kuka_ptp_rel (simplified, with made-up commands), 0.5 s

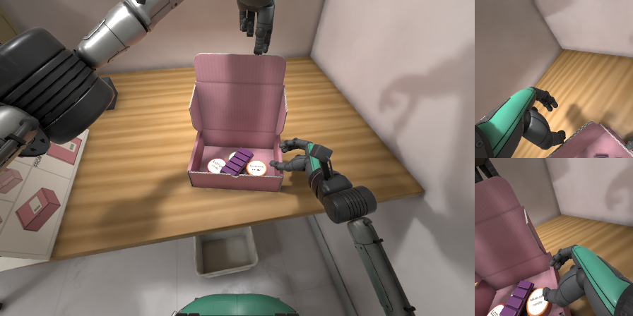R joints -11 13 -10 130 4 -45 72, 475 -112 78, 48 67 -56, 83 -56 4, 45, tips 15 17 124, 25 76 125, 6 78 125, -10 40 66, -21 39 60. L joints 93 3 -61 61 51 -87 38, 625 -55 278, -8 2 -100, -97 21 8, 47, tips 15 -16 124, 24 -78 125, 6 -78 125, -10 -40 66, -22 -39 59. Torso joints 250. Base. Head 0 44. Camera 131 -1 497, 63 0 -78, 0 -100 0

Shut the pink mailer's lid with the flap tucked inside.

R: PTP_REL {A1 0.09, A2 -0.03, A3 -0.01, A4 -0.04, A5 -0.01, A6 -0.02, A7 -0.02}
R: GRIP(45.5)
R: SET_index({index_x -1.2, index_y 0.7, index_z -0.2})
L: PTP_REL {A1 -7.09, A2 11.84, A3 -1.16, A4 32.96, A5 -3.29, A6 -7.34, A7 16.17}
L: GRIP(47.4)
SET_torso({t1 -0.9})
